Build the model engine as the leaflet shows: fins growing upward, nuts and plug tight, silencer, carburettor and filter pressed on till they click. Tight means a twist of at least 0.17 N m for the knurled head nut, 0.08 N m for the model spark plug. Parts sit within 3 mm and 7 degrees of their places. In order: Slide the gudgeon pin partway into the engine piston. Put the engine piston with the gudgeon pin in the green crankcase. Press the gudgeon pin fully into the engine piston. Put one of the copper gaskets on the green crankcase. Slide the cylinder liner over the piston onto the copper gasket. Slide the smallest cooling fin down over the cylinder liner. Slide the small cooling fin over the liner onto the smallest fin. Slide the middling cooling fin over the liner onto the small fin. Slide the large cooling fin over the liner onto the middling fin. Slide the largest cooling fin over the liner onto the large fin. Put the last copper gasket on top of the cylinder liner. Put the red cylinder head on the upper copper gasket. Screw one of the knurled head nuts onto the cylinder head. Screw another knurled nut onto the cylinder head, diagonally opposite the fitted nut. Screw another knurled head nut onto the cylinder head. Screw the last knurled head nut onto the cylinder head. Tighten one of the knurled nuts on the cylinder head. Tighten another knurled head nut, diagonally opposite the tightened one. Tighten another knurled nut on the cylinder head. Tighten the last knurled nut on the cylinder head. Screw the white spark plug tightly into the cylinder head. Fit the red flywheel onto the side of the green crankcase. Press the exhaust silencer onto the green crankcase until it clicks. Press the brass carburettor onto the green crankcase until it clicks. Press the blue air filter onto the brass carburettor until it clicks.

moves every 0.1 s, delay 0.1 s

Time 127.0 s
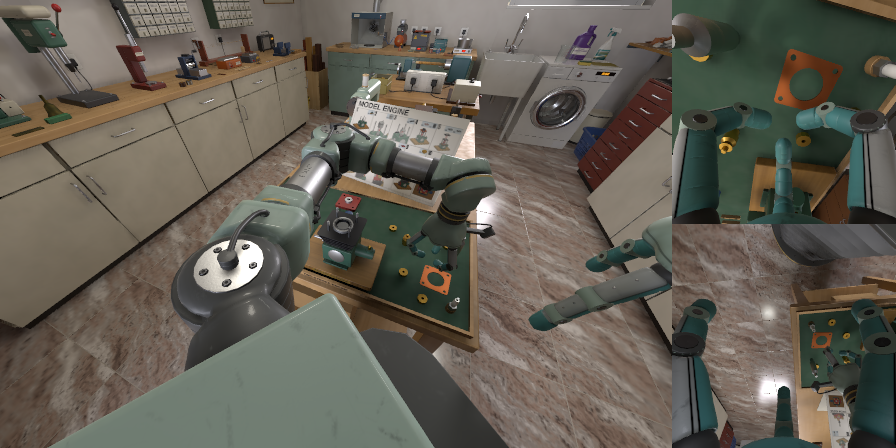C545 R575560273500600500448500586142t500418647i571541647m429541647e608518214 L561620337500600500530500404029t500523632i520489633m480488633e497557364 E559545

hold
L499499499500500500500
hold
hold
L500507498
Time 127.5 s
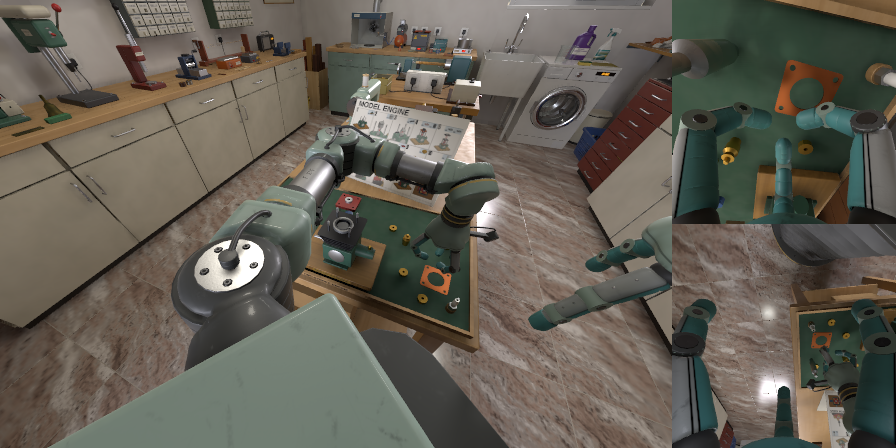C545 R575560273500600500448500585142t500418647i571541647m429541647e608518215 L562620337500600500528500404029t500523632i520489633m480488633e498558364 E559545

L500516498
L499522498
L499522499
L499520499
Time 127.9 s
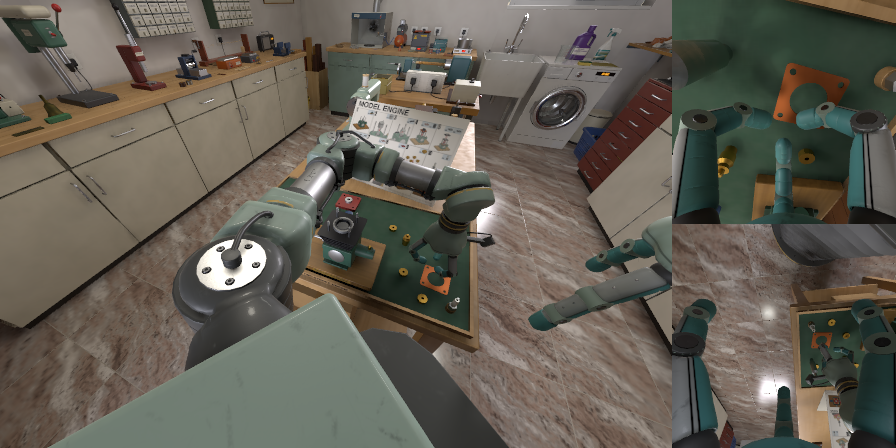C545 R575560273500600500448500586142t500418647i571541647m429541647e608518215 L562627337500600500529500404029t500523632i520489633m480488633e498561364 E559545

L500517499
L500511499
hold
hold
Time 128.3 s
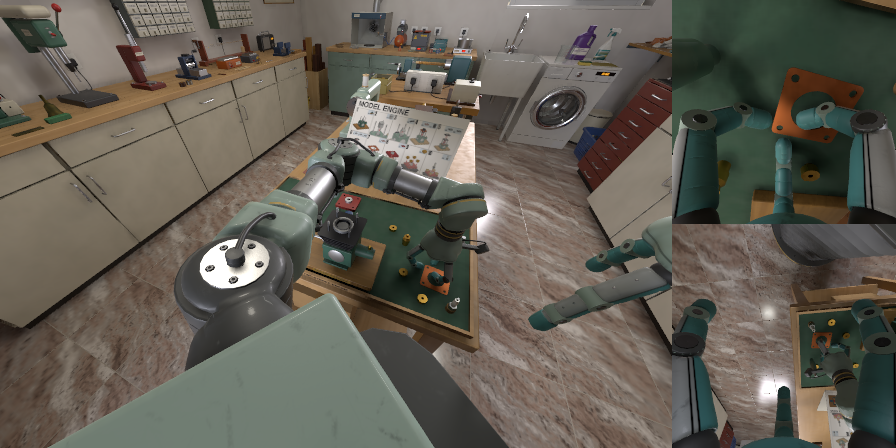C545 R575560273500600500448500586142t500418647i571541647m429541647e608518214 L562632337500600500529500404029t500523632i520489633m480488633e498564363 E559545

Lt500495500i496502500m504502500
Lm504503500
Lt500495500i496502500m504503500
Lt500496500i496502500m504503500
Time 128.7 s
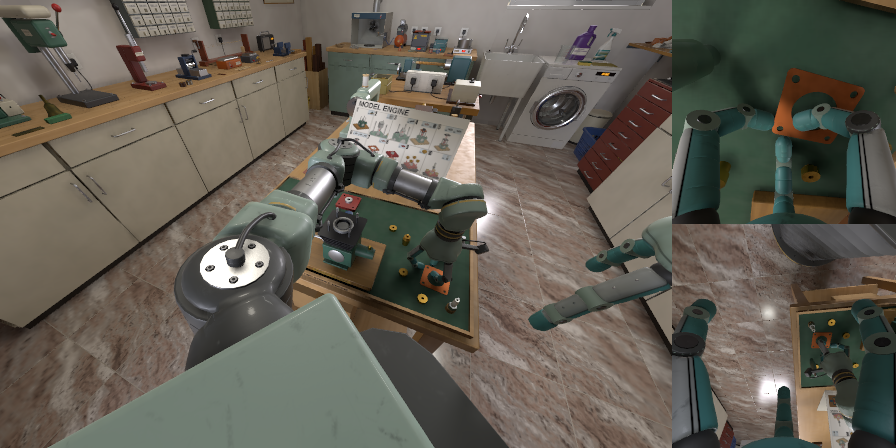C545 R575560273500600500448500586142t500418647i571541647m429541647e608518215 L562632337500600500529500404021t500518632i517491632m483490632e498564363 E559545

Li496502500m504502500
Lt500501500i499500500m501500500
Lt500499498i496502497m504502497
Lt500497497i494504495m506504495
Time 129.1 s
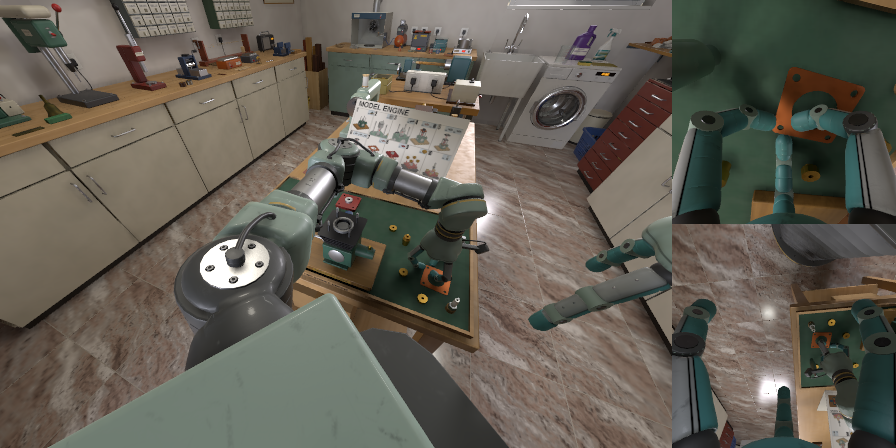C545 R575560274500600500448500586142t500418647i571541647m429541647e609518215 L562632337500600500529500404019t500517633i515491633m485491633e498564363 E559545

Lt500495497i493504495m507504495
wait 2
L499495499
L498491499
L493484501
L486478503
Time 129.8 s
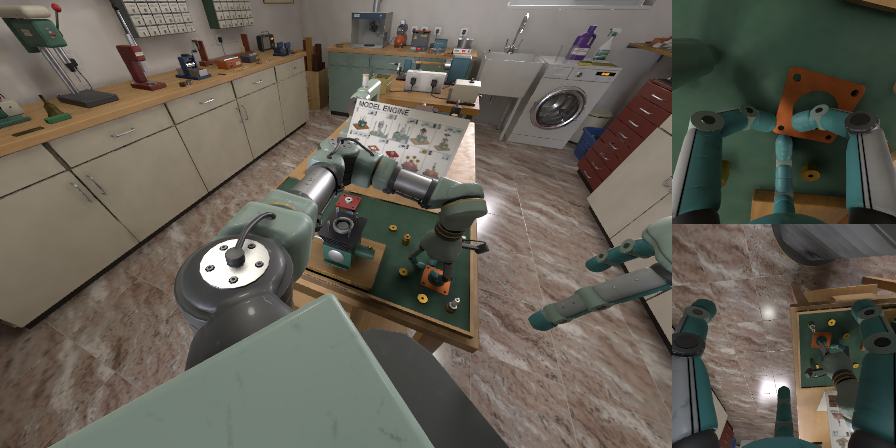C545 R575560273500600500448500586142t500418647i571541647m429541647e608518214 L562631337500600500528500404018t500518633i515492632m485491632e498563363 E559545

L476470506499499500500
L467462509t500494496i495504497m505505497
L461456511499498500500
L457452512
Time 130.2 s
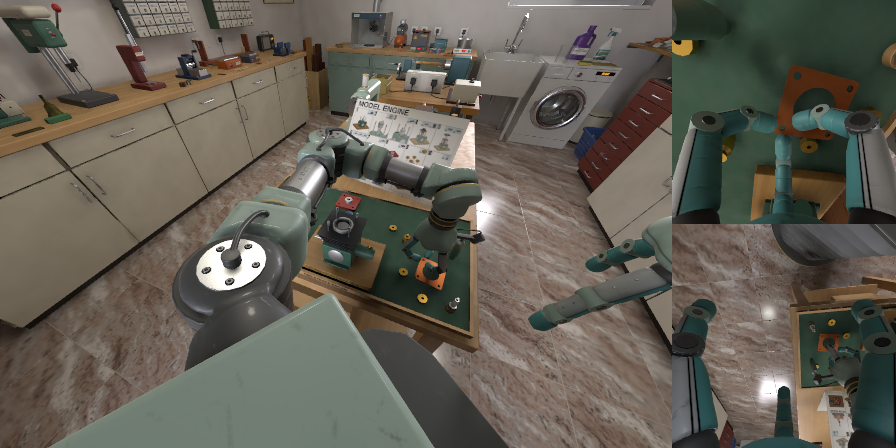C545 R575560273500600500448500586142t500418647i571541647m429541647e608518214 L556622339500600499529499404018t500518633i514492632m486491632e490558365 E559545

L456451512499498500500
L456450512
L456451512499498500500
L456452512
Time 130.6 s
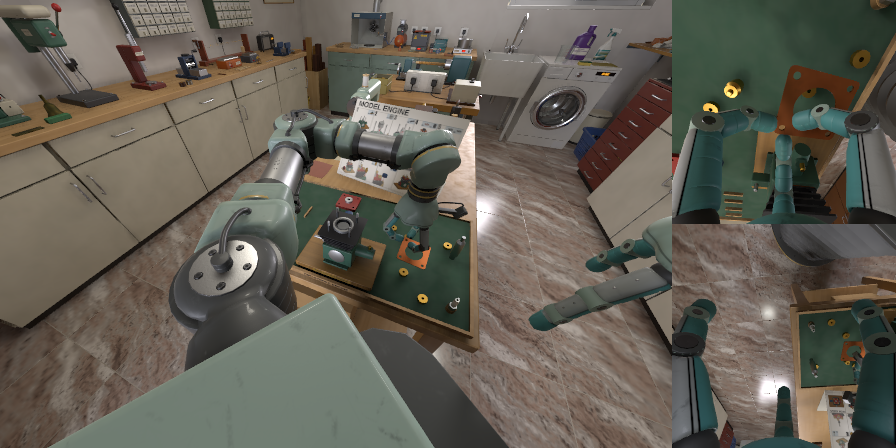C545 R575560273500600500448500586142t500418647i571541647m429541647e609518214 L541607343501600498531498405018t500518633i514492632m486491632e475550367 E559545

L453456513499498500500t500493495i496505497
L451461514499498500500
L446472515499497500500
L442482516
